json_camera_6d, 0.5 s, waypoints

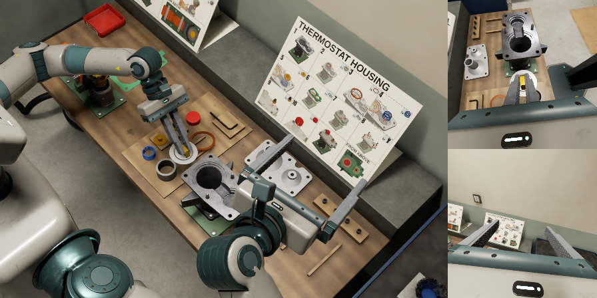R 161 26 874, 59 -48 65, 79 52 -33, 128. L -110 -3 1471, 36 84 41, -76 52 -40, 13. Base. Camera 2234, 0 -54 -84
{"right": {"position": [0.161, 0.026, 0.874], "rotation": [0.180, -0.708, -0.683, 0.787, 0.520, -0.332], "gripper": 0.128}, "left": {"position": [-0.110, -0.003, 1.471], "rotation": [0.549, 0.166, -0.819, -0.755, 0.519, -0.401], "gripper": 0.013}, "base": [0.000, 0.000, 0.000]}

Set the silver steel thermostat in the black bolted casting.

{"right": {"position": [0.161, 0.026, 0.873], "rotation": [0.179, -0.708, -0.683, 0.787, 0.520, -0.333], "gripper": 0.128}, "left": {"position": [-0.061, 0.003, 1.362], "rotation": [0.551, 0.167, -0.818, -0.758, 0.509, -0.407], "gripper": 0.007}, "base": [0.000, 0.000, 0.000]}
